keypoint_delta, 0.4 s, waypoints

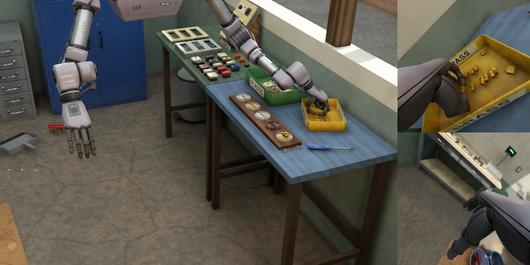R -357 822 1338, 0 100 0, 42 0 -91, 96, tips 15 -12 123, 26 105 124, 5 106 125, -16 106 122, -40 102 103. L 517 1045 1939, 0 100 0, -100 0 4, 8, tips 15 -30 108, 22 -60 110, 5 -45 62, -12 -43 56, -28 -40 50. Base. Camera 1820, 0 50 86, 100 0 0

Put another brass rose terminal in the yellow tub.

R500500500 L492451490493500498507500503t501504500i501494500m500502508r500501505l500501504 B500500500
